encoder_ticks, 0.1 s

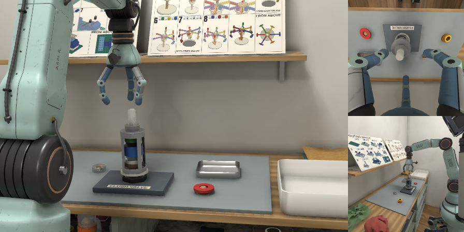R joints -2 4 91 0 75 -64, 436 19 262, -1 1 -100, 40 92 1, 84, tips 0 -50 147, 43 25 146, -44 25 147. Torso joints 171. Base. Camera -663 -463 450, 94 29 -20, 29 -96 -3
2021,2091,3080,2050,2899,1318,84,0,-50,147,43,25,146,-44,25,147,171,0,0,2048

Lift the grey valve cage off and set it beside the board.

2042,2094,3078,2046,2897,1302,85,0,-51,146,44,25,146,-44,25,147,171,0,0,2048
